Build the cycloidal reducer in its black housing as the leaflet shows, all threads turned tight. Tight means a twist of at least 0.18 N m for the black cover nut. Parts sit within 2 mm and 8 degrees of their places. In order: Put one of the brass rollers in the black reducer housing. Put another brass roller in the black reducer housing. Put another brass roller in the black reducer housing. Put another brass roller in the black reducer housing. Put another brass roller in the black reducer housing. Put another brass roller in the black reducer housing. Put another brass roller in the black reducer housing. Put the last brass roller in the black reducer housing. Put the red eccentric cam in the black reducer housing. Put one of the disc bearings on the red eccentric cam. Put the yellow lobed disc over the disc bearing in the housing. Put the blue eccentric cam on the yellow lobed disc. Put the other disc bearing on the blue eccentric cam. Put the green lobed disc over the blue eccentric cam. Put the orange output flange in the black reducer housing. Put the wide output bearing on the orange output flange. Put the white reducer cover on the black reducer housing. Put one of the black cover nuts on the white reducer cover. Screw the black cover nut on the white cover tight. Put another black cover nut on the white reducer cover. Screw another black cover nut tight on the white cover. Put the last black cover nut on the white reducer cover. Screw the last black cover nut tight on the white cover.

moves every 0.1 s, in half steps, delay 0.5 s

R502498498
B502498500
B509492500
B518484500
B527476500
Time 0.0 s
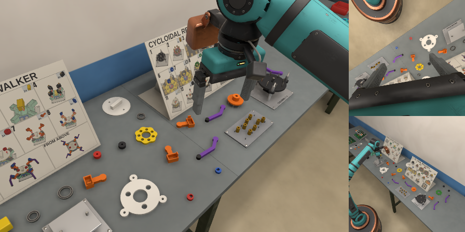C544 R531597365500600500410500457110

R504498502 B534469500
B540464500
B545460500
B549457499
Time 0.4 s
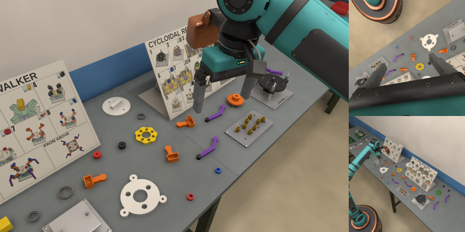C544 R533597371500600500410500457110

B551455499
B550455500
B548456500
B545460500
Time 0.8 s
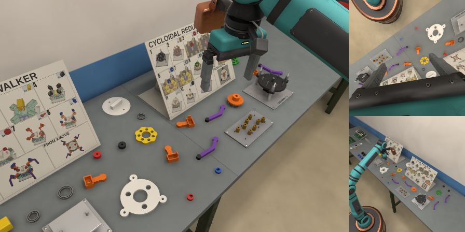C544 R540597393500600500410500457110

B540465500
B533471500
B525477499
B517484499
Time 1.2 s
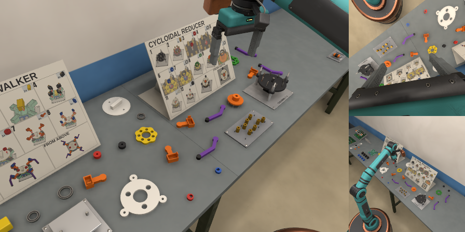C544 R548597420500600500410500457110

hold
hold
hold
hold
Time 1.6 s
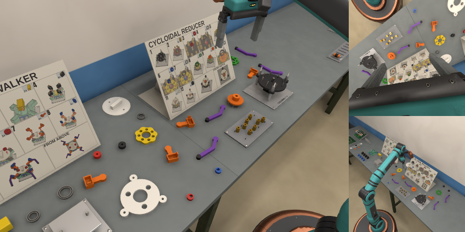C544 R552597436500600500410500457110

hold
hold
hold
R512498500500496500460
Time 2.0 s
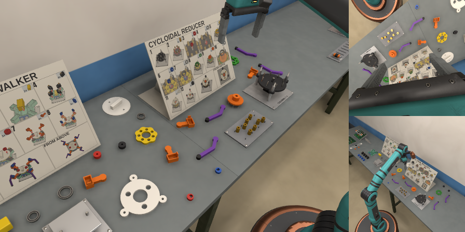C544 R553597438500600500410500457110

R522504504500490500460
R538534509500476500460
R552572513500464500460
R564610515500448500460
R570636517500436502473
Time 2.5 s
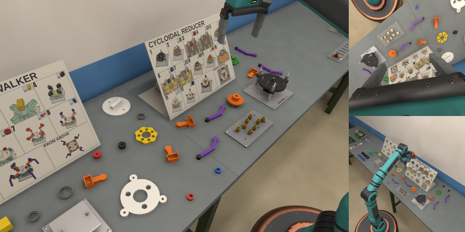C544 R553597438500600500410500457109

R572650517500424502500
R572654517500418502500
R572656517502414500500
R572656517502414500500
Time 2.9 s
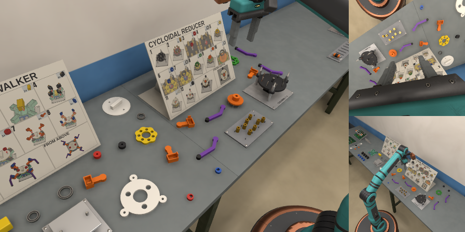C544 R560607440501600500419500442029

R572656517502416500500
R570656515500420500500
R562652513500428500500
R554642511500438500500
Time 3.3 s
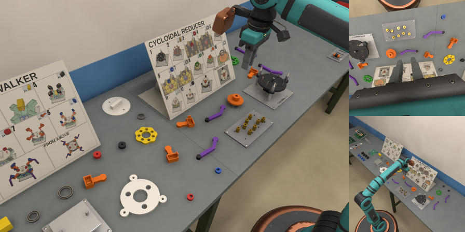C544 R571632444500600499452499412022

R538614509500454500500
R524584504502470500500
R512548502502484500500
hold
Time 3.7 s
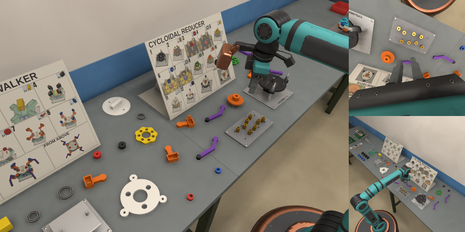C544 R582658447500600500496500400022

hold
hold
hold
hold
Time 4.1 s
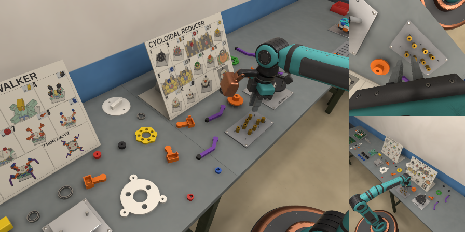C544 R587673448500600500517500401022

hold
R502494498
hold
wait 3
R500506498
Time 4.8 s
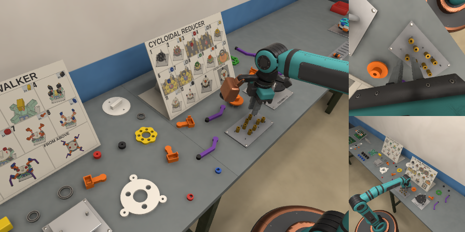C544 R587675448500600500519500402022

R500514496500500502500
R500522496
R500526496
R500526498
R500526498
R500520500
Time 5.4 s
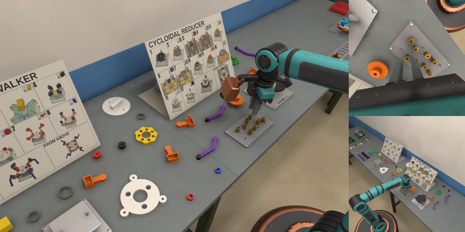C544 R587675448500600500519500402022

R500514498
hold
R502502498
hold
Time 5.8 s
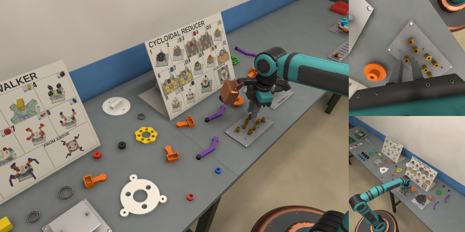C544 R587680448500600500519500402022

hold
R500498500500500500479
hold
hold
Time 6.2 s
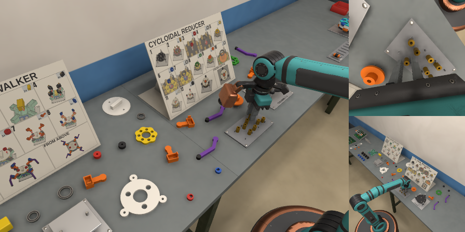C544 R587682447500600500519500402022

R502498498
hold
hold
hold
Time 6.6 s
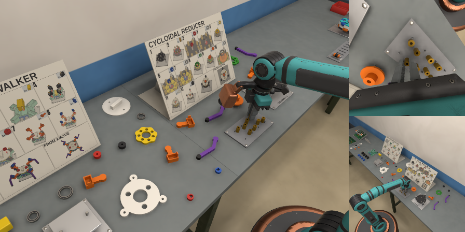C544 R587682448500600500519500402013

R500482498
R502464498
R502438500
R506422504
R514416518
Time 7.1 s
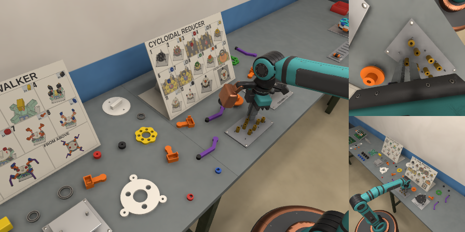C544 R587682448500600500519500402013

R525418538500498500500
R541424565500496500500
R556428587500494500500
R568434607500494500500
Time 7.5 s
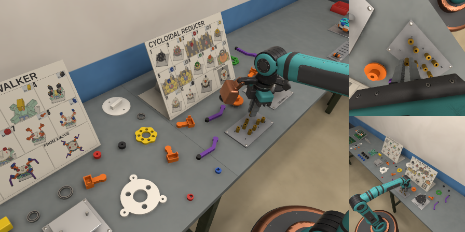C544 R587673448499600500519500402013

R576442617500494500500
R576454619502494500500
R572468611
R558490591502496498500
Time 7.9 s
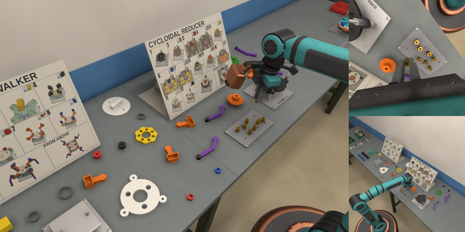C544 R594661459499600500521500402013

R545514567
R527532538
R514540518502498500500
R504530504
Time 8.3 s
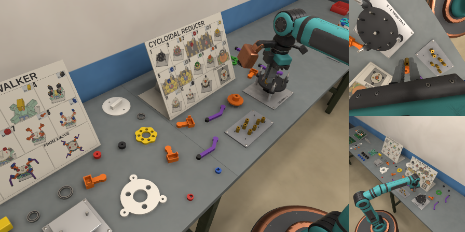C544 R605654478498600500524500403013

hold
R500504498500500500500
hold
hold
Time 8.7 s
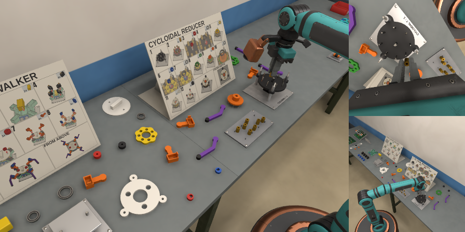C544 R610659485499600500525500403013

R500506500
R498514498
R498516498
R500512498
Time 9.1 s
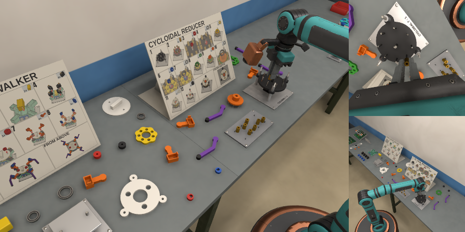C544 R610660485499600500525501403013

R500508498
R500508498
R500510498
R500510498
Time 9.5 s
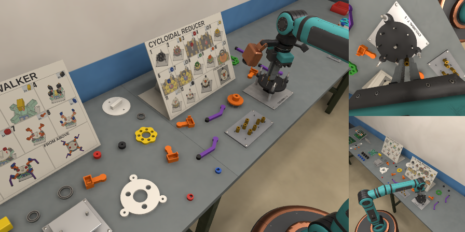C544 R609662485499600500525500403013

R502516498
R502520498
R500520498
R498518498
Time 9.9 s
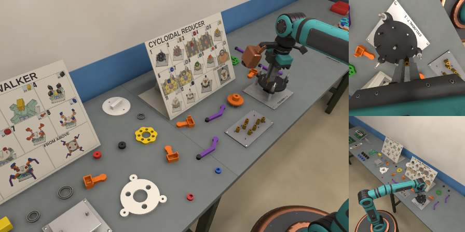C544 R609664485499600500525501403013

R498512498
R500508498
hold
hold
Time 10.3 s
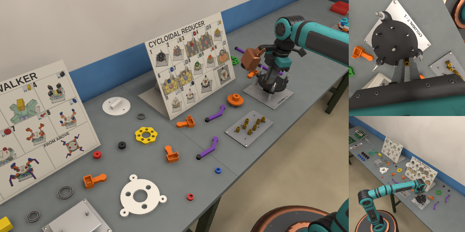C544 R609667485499600500525501403013

hold
hold
hold
R500498496
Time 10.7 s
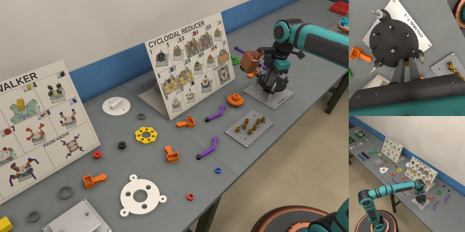C544 R609669485499600500525501403013

hold
hold
R498500496500500500510
R498500496500500500509
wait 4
R502480498
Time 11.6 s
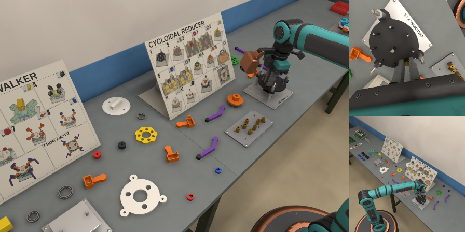C544 R609669485499600500525501403023

R502460498
R500438496
R498428490
R495436470
R487458446500502500500
R478488412500504500500
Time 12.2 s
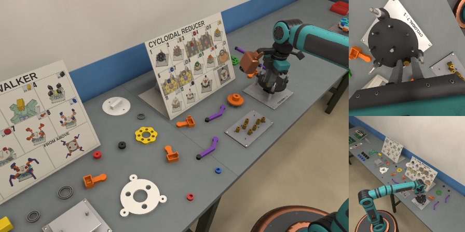C544 R609667484499600500525501403022

R470516385
R466538365500506498500
R464552357498506498500
R466564367498508500500
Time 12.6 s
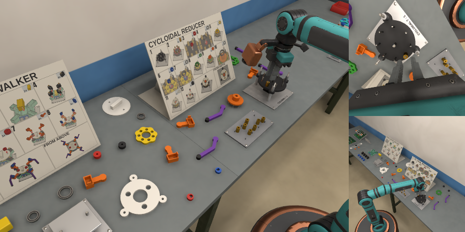C544 R608658482499600500525501403022

R472572385
R481568418
R489558448
R494536474500502500500
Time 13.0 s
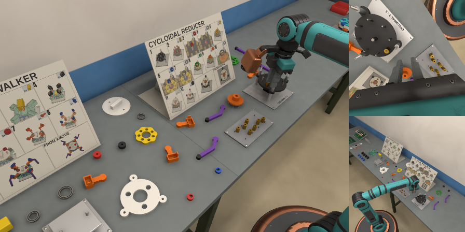C544 R604661464500600501522501403022

hold
R500504496
hold
hold
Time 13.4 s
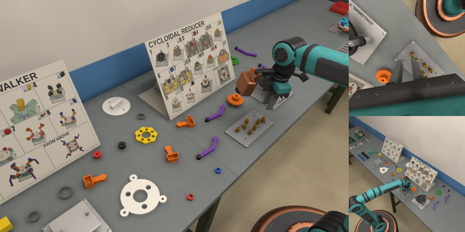C544 R599672447500600500520500402022

hold
R500504498
R500512498
R502522498
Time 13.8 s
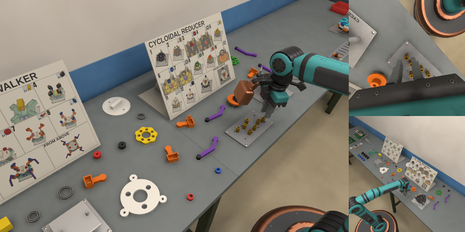C544 R599675445500600500519500402022

R502526500
R502526500
R500524500
R500518498
R500512498
R502506498
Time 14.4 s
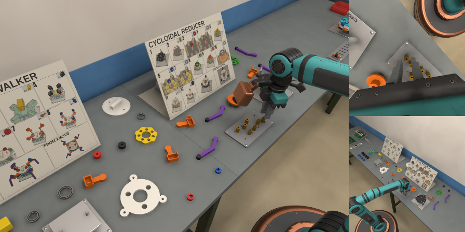C544 R599678445500600500519500402022

hold
hold
hold
R500498498500500500478
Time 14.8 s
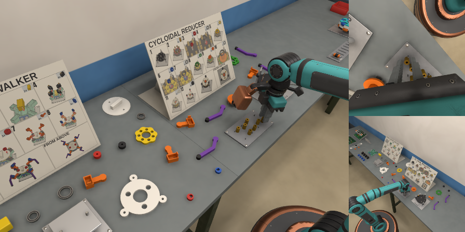C544 R599682445500600500519500402022

hold
hold
hold
hold
